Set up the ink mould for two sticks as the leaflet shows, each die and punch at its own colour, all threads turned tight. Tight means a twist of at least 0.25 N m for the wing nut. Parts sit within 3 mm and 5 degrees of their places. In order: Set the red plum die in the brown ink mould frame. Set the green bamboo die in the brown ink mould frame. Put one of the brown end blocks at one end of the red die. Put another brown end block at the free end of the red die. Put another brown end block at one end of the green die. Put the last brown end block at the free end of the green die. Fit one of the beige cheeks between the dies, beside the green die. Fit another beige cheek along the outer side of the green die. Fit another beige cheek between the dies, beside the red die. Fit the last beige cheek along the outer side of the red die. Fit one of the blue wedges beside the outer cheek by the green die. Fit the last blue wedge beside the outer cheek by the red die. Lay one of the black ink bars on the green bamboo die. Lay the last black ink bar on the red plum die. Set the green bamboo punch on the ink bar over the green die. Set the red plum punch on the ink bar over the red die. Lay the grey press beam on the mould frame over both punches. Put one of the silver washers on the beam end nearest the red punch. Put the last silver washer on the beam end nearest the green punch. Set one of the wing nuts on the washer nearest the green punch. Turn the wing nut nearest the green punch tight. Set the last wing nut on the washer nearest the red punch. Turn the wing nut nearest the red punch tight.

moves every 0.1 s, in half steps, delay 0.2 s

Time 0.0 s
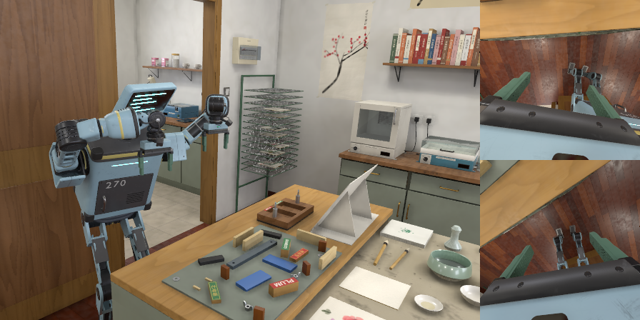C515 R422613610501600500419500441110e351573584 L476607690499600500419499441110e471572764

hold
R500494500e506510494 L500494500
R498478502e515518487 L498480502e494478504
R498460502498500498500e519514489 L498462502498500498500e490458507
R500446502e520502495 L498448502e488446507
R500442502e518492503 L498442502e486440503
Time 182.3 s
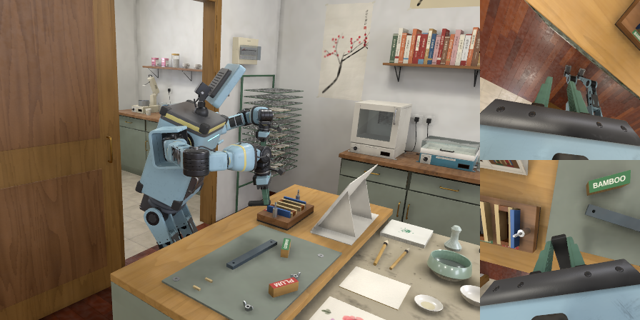C515 R542645631521598503474509404027e475591581 L540628768499600500474500403030e516589840

R577500598499528490500e592496577
R573502592499526490500e583496582
R560512579500524492500e566504574
R541526554500518494500e545512556
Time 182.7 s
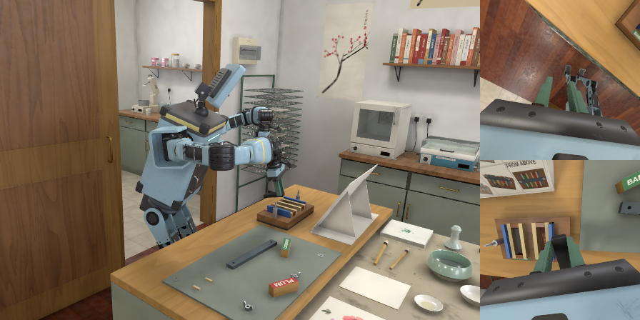C515 R559644652528596498455511412027e495589598 L540628768500600500474500403030e516589840

R523542527500510496500e524520531
R511550509
R502550502
R498540498
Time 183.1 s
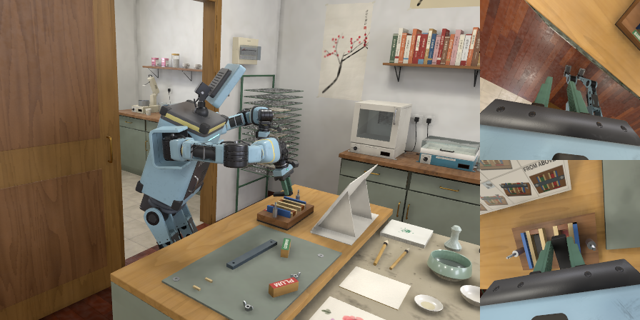C515 R567651663531595494445513417027e502593607 L540628769500600500474500403030e516589840

R498524498
R500510500
R500504500
hold
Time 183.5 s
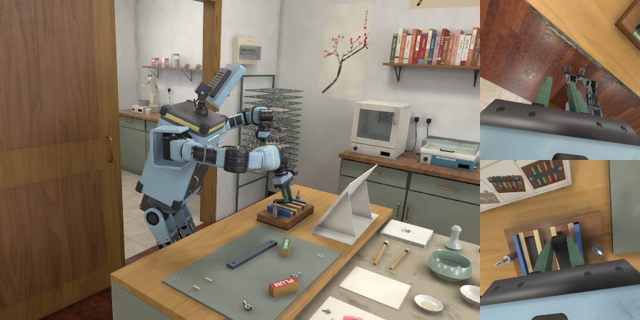C515 R567658663531595494445513417027e502596607 L540628768500600500474500403030e516589840

hold
hold
R500504500500500498500
R500510500
R500510498
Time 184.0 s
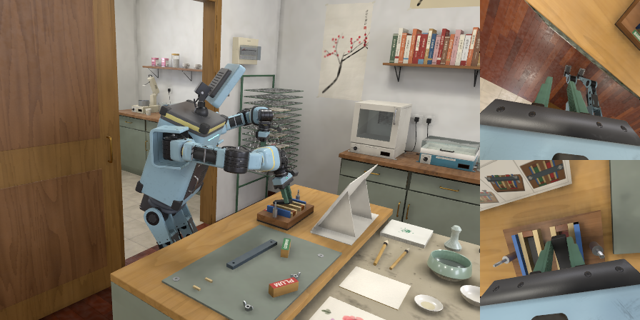C515 R567659663532595494445513417027e502597607 L540628768500600500474500403030e516589840

R500506498
R500506500
hold
R498502498
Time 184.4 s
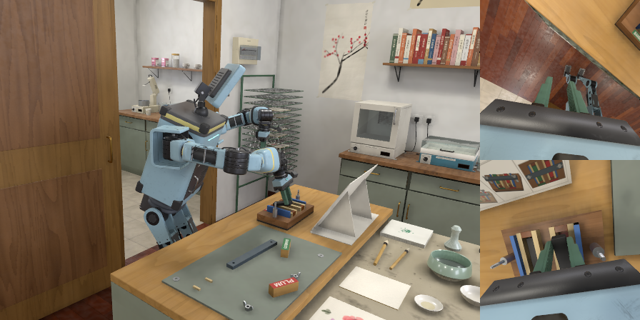C515 R567661663532594494445513417027e502598607 L540628768500600500474500403030e516589840

hold
R498504498
R500508500498500500500
R502516502490504507500
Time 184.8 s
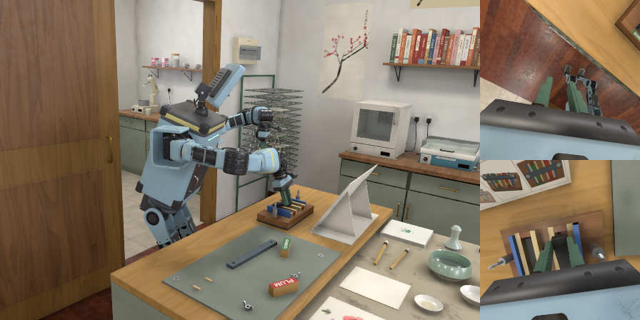C515 R567661662532594494445513417027e502598606 L540628768500600500474500403030e516589840

R502524504483506511500
R500528504485506511500
R498526502490504507500e513504523
R496518500e507500512
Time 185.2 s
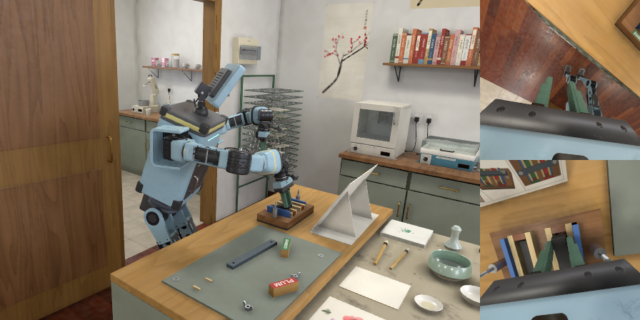C515 R567667663525595483442501419027e506599613 L540628769499600500474500403030e516589840

hold
hold
hold
R500500502500500500510
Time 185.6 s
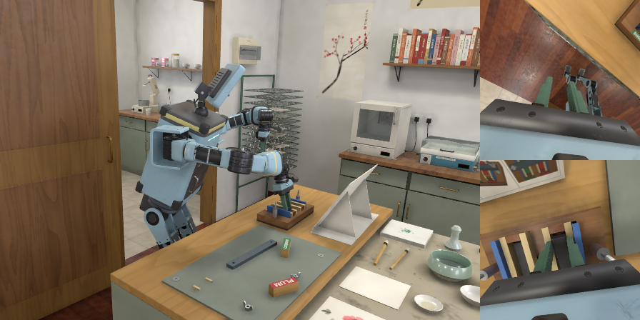C515 R567669663525595482441500419027e507599614 L540628768500600500474500403030e516589840

R500500500500500500507
hold
R500500500
hold
R500498500
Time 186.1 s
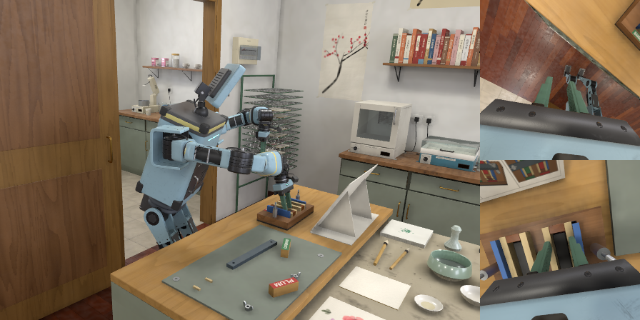C515 R567668663525595482441500419034e507599614 L540628768500600500474500403030e516589840

R500492500
R500476500
R500458498
R499442484502506502500
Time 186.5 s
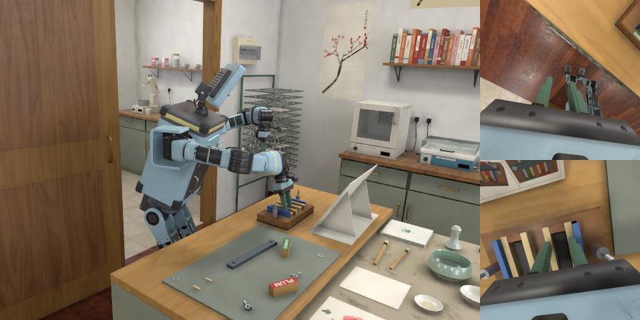C515 R567666663525595482442500419034e507598614 L540628768499600500474500403030e516589840

R496436464502516504506
R490452432504530506500e476474461
R485476403506542508505e465486448
R482492385511550509500e457498440
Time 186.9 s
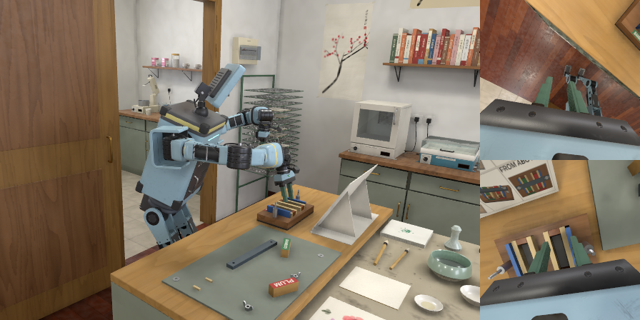C515 R566654655520596481432500427040e503592609 L540628769500600500474500403030e516589841

R481500379512552507500e455504440
R481508377512554507500e451510443
R481516379510554507500e453514450
R483524381512552505500e456516456
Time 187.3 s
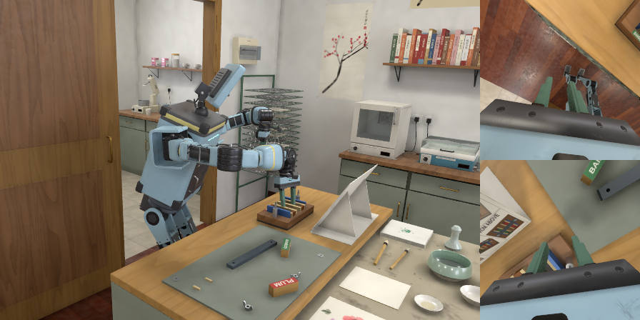C515 R561654626506599486407501463045e493593596 L540628768500600500474500403030e516589840

R484538385512550503500e458522462
R486540387512550501500e460524468
R486540389512550499500e462524472
R487544403510544499500e473524479
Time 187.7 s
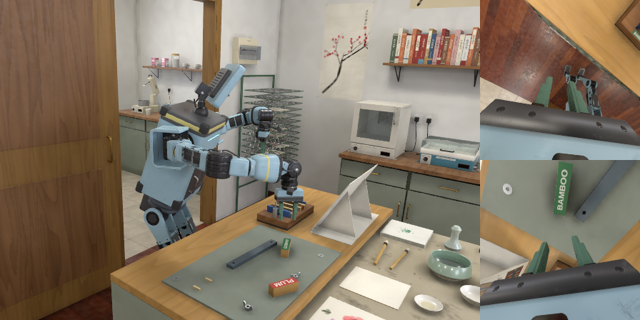C515 R558660603500600493400500496045e484597587 L540628768500600500474500403030e516588841

R492542422508534500500
R495534454504520500500
R497522478502510498500
R500510494
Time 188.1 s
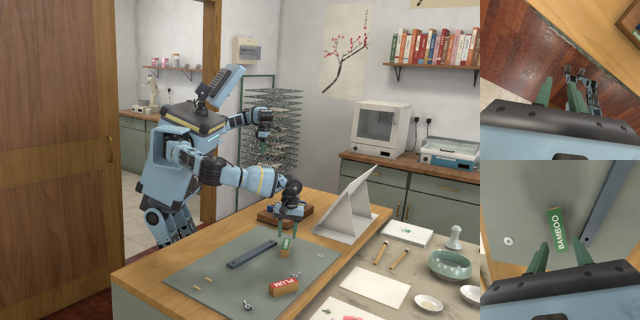C515 R555669586499600500403499523045e480602584 L540628768500600500474500403030e516589841

hold
hold
hold
R500506500
R500512500
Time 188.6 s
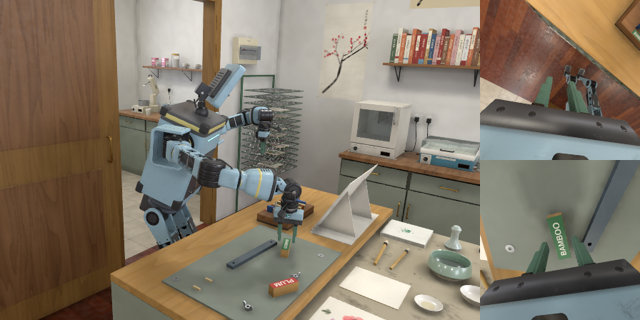C515 R555671585500600500403500524045e479603584 L540628768500600500474500403030e516589840

R500522500
R500530500
R500530500
R500524500
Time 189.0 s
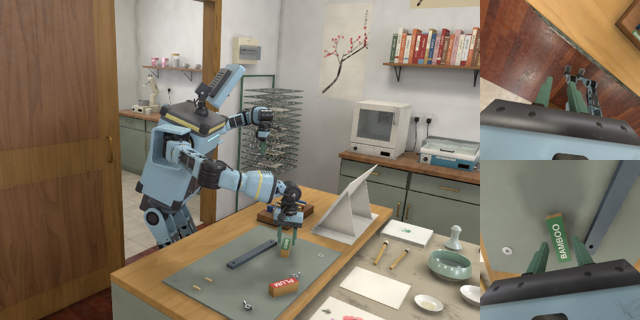C515 R555675585500600500403500524045e480605585 L540628768500600500474500403030e516589840

R500512500500498500500
hold
hold
R500500500500500500478
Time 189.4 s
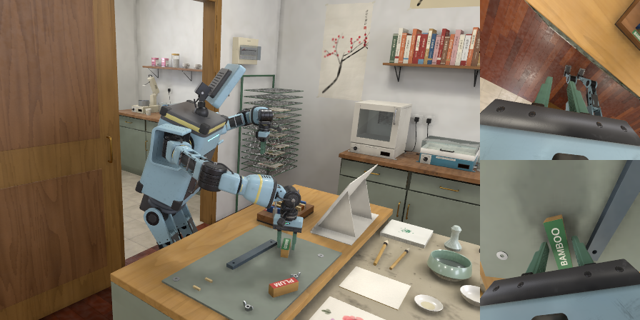C515 R555678585500600500403500523045e480607585 L540628768500600500474500403030e516589840

hold
hold
hold
hold
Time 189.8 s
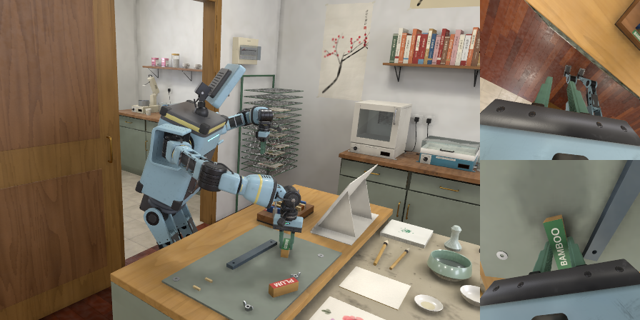C515 R555678585500600500403500523029e480607585 L540628768500600500474500403030e516589840

R500500500500500500492
R500498500
R500488500
R500474500
R500456500
R500444500e498470496
R500452500
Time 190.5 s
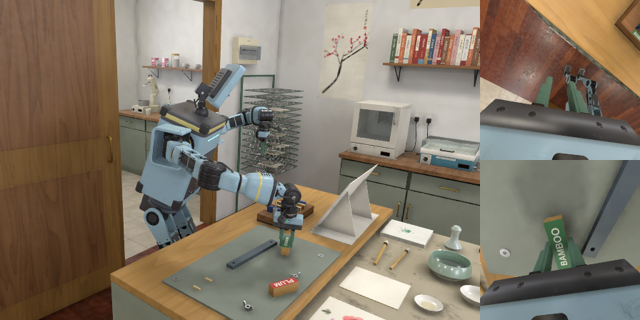C515 R555673585500600500403500523028e479605584 L540628768500600500474500403030e516589840

R500468500
R500488500500500502500
hold
hold
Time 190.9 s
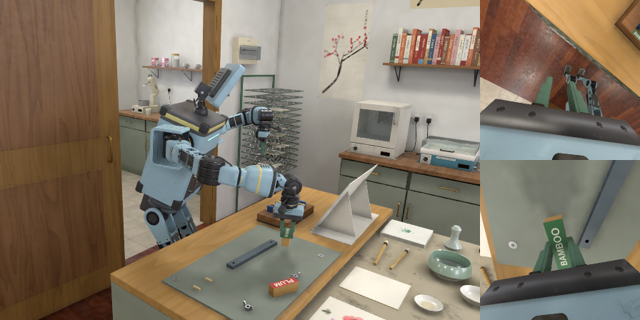C515 R555666585500600500403500523028e479601584 L540628768499600500474500403030e516589841

hold
R503490514500496500500
R506482532500490500500
R511470559498480502500
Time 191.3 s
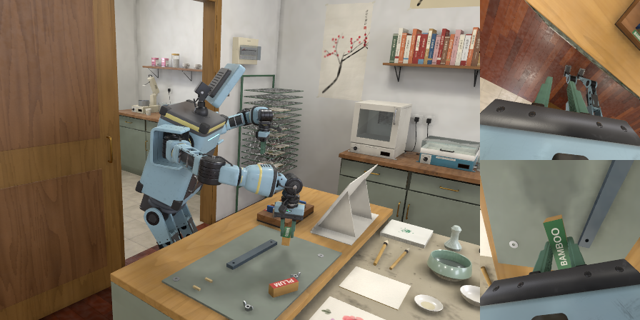C515 R555665586500600500402500522028e479600584 L540628768500600500474500403030e516589841

R515460583498472504500
R520452601500466504500e535476526
R520454607500464504500e542474534
R518458609498464504500e544478540
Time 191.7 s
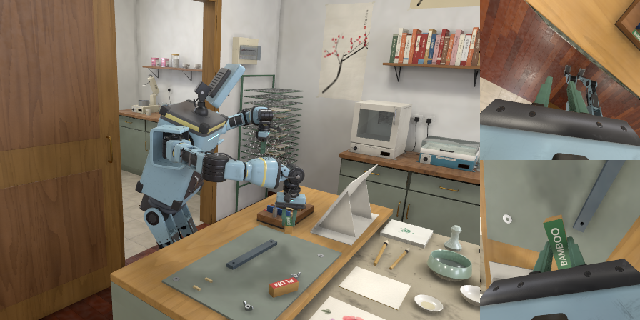C515 R559656606498600499400498499028e485597588 L540628768499600500474500403030e516589840

R520460611498464502500e547480546
R520476613498462504500e549488553
R522486615498462504500e554492563
R522494617498462502500e552494569
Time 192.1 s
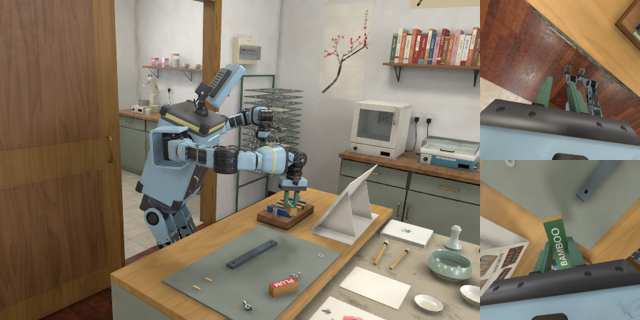C515 R563649628496600496403495474028e496593598 L540628768499600500474500403030e516589840

R522498617498460502500e550498575
R522500617498460502500e549498583
R520502617498460502500
R523498619498460502500
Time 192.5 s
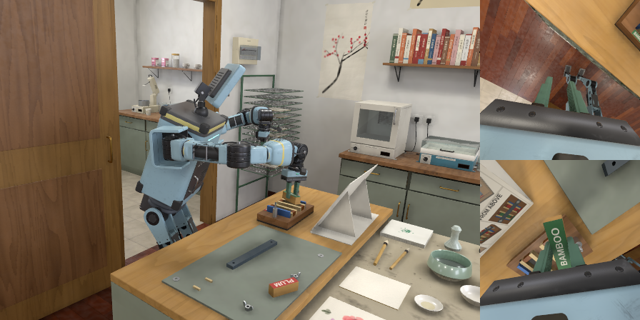C515 R568648654495600493416492447028e507592615 L540628768499600500474500403030e516589840

R522502615496462502500
R520508601496466500500
R515516583498472500500
R509530554500482500500e509510556
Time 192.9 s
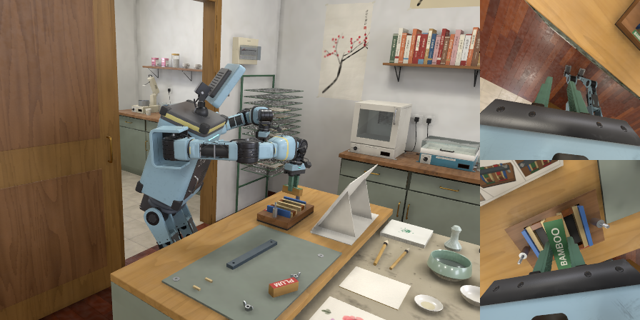C515 R573649678496599489434489425028e515593637 L540628769500600500474500403030e516589840

R505542526500490498500e506516528
R502546508e505524510
R500548502e502526504
R500534500
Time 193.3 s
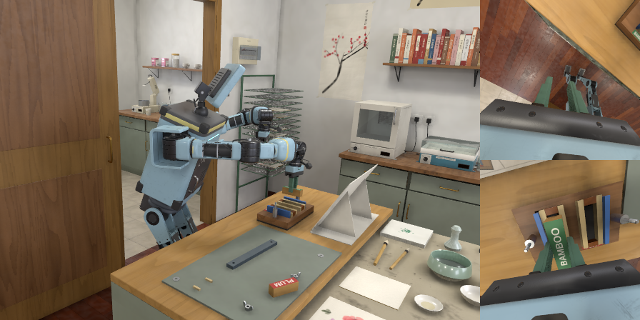C515 R574657686497599488442489419028e516597645 L540629768499600500474500403030e516589840

R500522500500500500500
hold
hold
hold
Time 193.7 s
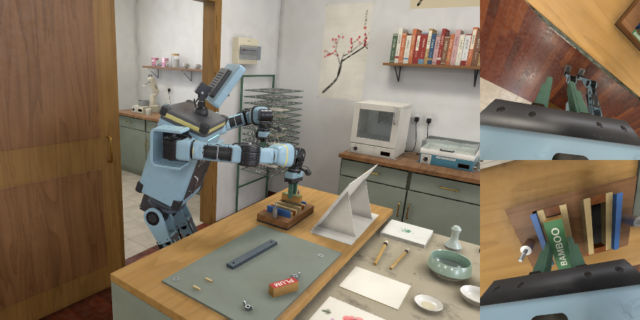C515 R575663686497599488442489420028e516600646 L540628768500600500474500403030e516589840

R500500500
hold
R500504500
R502506500
R502508500
R500506500
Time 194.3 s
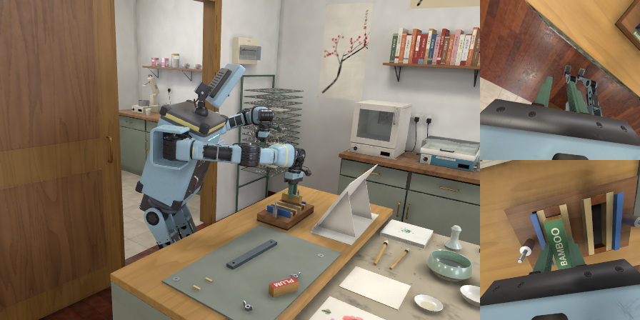C515 R575664686497599488442489420028e516601646 L540628768500600500474500403030e516589840

R500504500
R500502500
R498502502
R498502504
